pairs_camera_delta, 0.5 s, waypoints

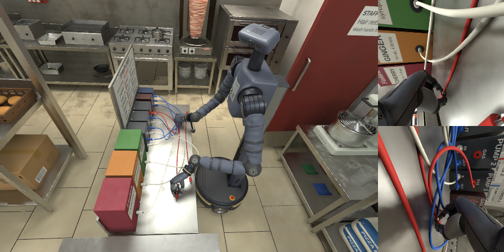R -87 -46 1453, -16 -2 99, -98 7 -16, 1, tips 15 36 124, 16 60 126, 6 44 66, -10 41 58, -21 41 53. L -69 394 1007, 0 100 -5, 100 1 8, 1, tips 15 -36 124, 16 -60 125, 7 -44 64, -10 -41 57, -21 -41 52. Base. Camera 1002, 6 -71 -70

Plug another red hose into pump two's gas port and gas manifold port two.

R: position x=-2 y=-48 z=-36 rotation rx=+1.4 ry=+0.5 rz=-6.0 grip=-1 thumb thumb_x=+4 thumb_y=+28 thumb_z=-13 index index_x=+7 index_y=-32 index_z=-16 middle middle_x=+0 middle_y=+1 middle_z=-3 ring ring_x=+0 ring_y=+1 ring_z=-2 little little_x=+0 little_y=+1 little_z=-2 | L: position x=+58 y=-71 z=-19 rotation rx=+0.2 ry=+1.6 rz=-2.1 grip=-1 thumb thumb_x=+2 thumb_y=-14 thumb_z=-5 index index_x=+3 index_y=+16 index_z=-6 middle middle_x=+0 middle_y=+0 middle_z=-1 ring ring_x=-1 ring_y=-2 ring_z=-2 little little_x=+0 little_y=+0 little_z=+0 | base forward=+0 left=+0 turn_left=+0.0
